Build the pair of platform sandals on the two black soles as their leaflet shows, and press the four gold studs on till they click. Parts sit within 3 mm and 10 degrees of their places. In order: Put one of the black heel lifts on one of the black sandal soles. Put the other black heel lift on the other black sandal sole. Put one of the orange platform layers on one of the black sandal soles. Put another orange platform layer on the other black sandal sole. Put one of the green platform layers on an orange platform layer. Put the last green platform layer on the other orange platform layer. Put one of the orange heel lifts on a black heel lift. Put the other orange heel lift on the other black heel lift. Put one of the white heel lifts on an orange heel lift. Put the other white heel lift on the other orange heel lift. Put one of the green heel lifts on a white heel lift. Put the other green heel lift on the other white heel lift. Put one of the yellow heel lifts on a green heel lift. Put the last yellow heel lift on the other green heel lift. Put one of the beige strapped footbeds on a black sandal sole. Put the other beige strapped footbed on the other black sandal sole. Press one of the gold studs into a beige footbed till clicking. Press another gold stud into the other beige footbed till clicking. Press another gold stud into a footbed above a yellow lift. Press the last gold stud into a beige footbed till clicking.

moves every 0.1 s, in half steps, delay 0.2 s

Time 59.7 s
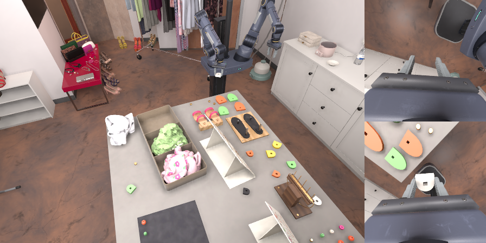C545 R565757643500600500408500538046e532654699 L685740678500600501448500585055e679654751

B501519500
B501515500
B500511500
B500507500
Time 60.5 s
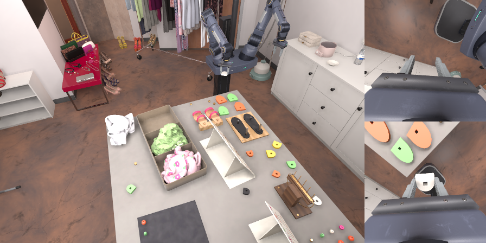C545 R578757646500600500408500538046e545654702 L698740682500600500448500585055e692654754

hold
hold
B501502498
B504504496
B507508492
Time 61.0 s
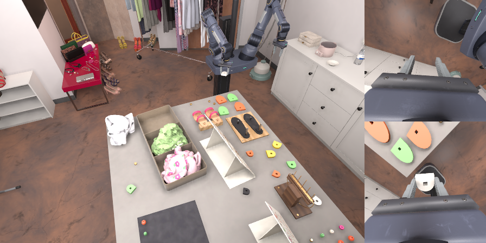C545 R578757646500600500408500538046e545654702 L698740681500600501448500585055e692654754

B510511489
B513515485
B515517483
B518520480
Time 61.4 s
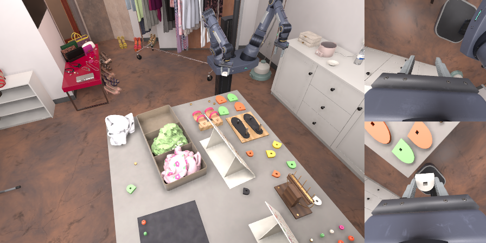C545 R580757645500600500409500540046e548654702 L700740677500600500450500586055e696654751

B521523476
B524527473
B527530470
B529531468
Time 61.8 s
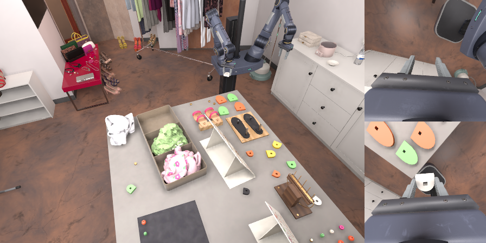C545 R584757642500600500411500546046e555654701 L706740667501600500455500590055e706654741

B532534464
B534537461
B535539460
B539542457
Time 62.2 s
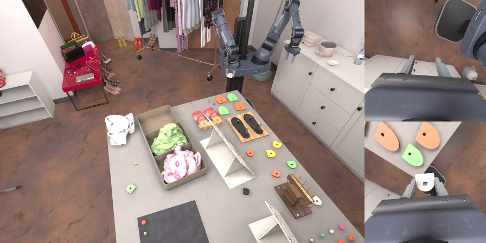C545 R590757637500600500416500555046e567654698 L715740649501600500464500593055e721654724

B541544454
B543545453
B545548450
B545548449
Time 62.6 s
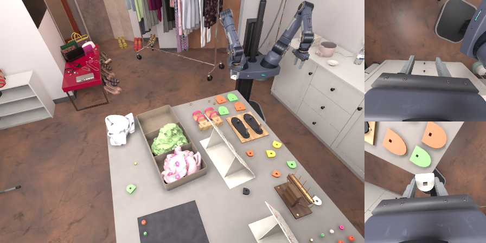C545 R597757629500600500424500565046e582654693 L722740626501600500477500597055e738654700

B548551446
B549551447
B551554444
B551554443
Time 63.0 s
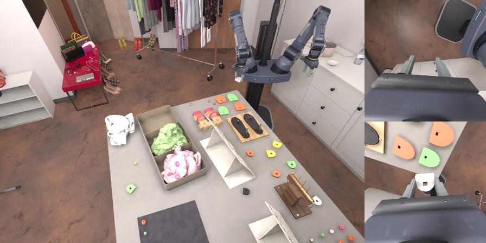C545 R604757621500600500433500574046e598654685 L727740601501600500490500599055e754654669

B552555442
B553555442
B553555443
B554556441
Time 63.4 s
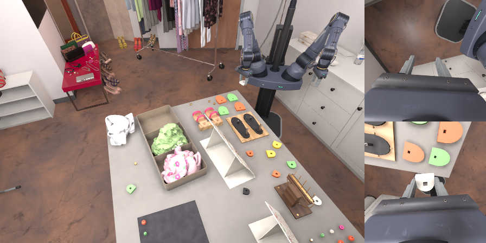C545 R611757607500600500449500586046e616654673 L729740564501600500509500600055e767654630

B554556441
B555557440
B554557440
B554557440
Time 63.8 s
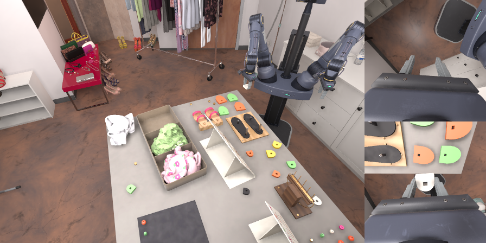C545 R615757595500600500462500593046e631654658 L724740535501600500524500597055e772654590

B553555442
B553555442
B552555442
B551553444
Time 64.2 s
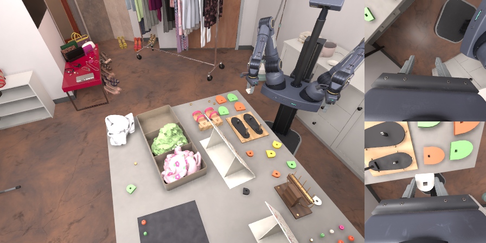C545 R617757579500600500481500598046e644654640 L713740499501600500542500591055e771654549

B548550447
B548551447
B547550448
B544547451
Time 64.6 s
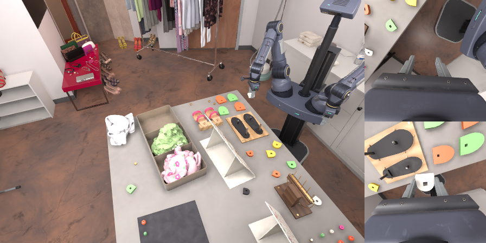C545 R616757566500600500497500600046e653654621 L698740471501600500556500583055e763654511

B544546452
B541543455
B539542457
B536540459
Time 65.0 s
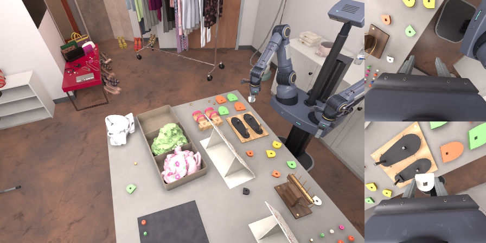C545 R615757556500600500510500600046e658654603 L683740451501600500566500575055e751654478

B533536462
B532534464
B529531468
B527530469
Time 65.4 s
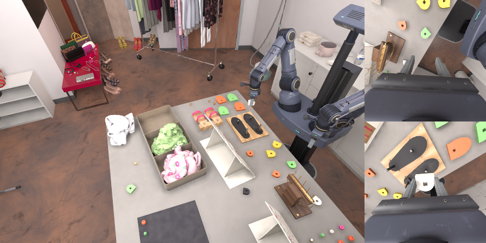C545 R611757545500600500523500597046e661654588 L665740432501600500576500565055e738654452

B524527473
B521524476
B519521479
B515517482
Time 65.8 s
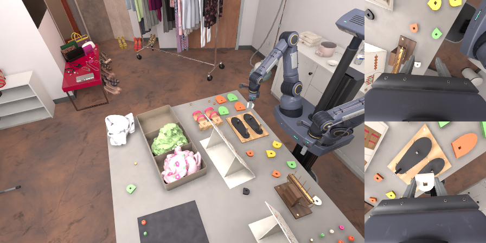C545 R608757539500600500531500595046e662654577 L652740422501600500581500558055e726654434

B513515485
B510511489
B507508492
B504505495
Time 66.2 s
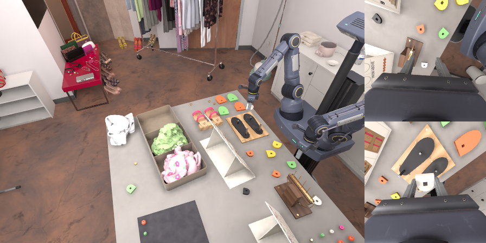C545 R606757535500600500536500593046e662654570 L645740417501600500584500555055e718654424

hold
hold
hold
hold
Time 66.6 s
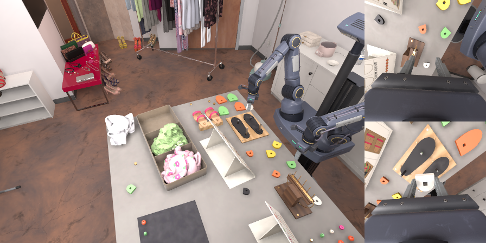C545 R606757534500600500537500593046e661654568 L642740415501600500585500553055e715654421

hold
hold
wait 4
L503498503
hold
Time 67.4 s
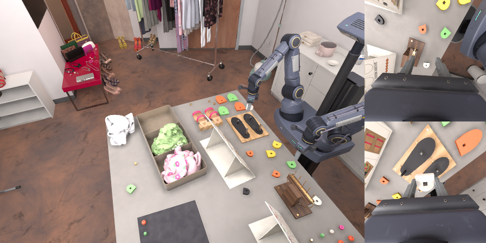C545 R606757534500600500537500593046e661654568 L642740415501600500585500553055e715654421

hold
hold
L486500494502494501540
L463500485505488505540
L430500474511478509540
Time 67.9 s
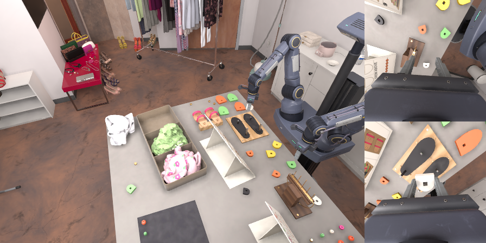C545 R606757534500600500537500593046e661654568 L642740415501600500585500553055e715654421

L405500466514470513540
L387500459516466514530
L380500456515464517500
L379500455514462519500
